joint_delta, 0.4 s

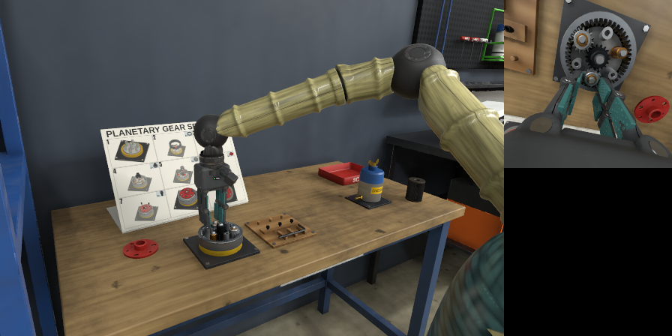R joints 128 18 49 90 -51 -68 55, 794 -30 66, 0 0 -100, 8 100 0, 30. Torso joints 470. Base. Camera 66 376 473, 77 -56 -31, -58 -81 3

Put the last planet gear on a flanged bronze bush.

R534526509496500475467505 B500500500
